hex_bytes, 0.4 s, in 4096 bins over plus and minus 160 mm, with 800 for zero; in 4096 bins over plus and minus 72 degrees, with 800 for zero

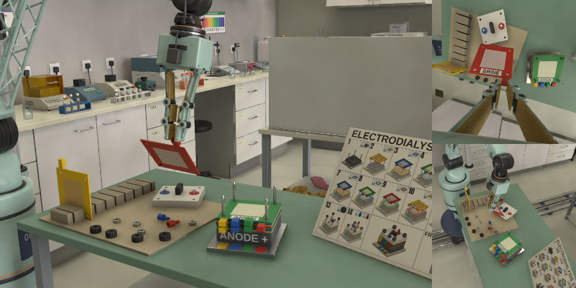R -112 273 1280, -16 98 -13, 89 9 -44, 16. Base. Camera 1397, -1 23 97, 100 3 0

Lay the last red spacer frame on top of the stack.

6C5C8D7FA7F19B179CF04800800800
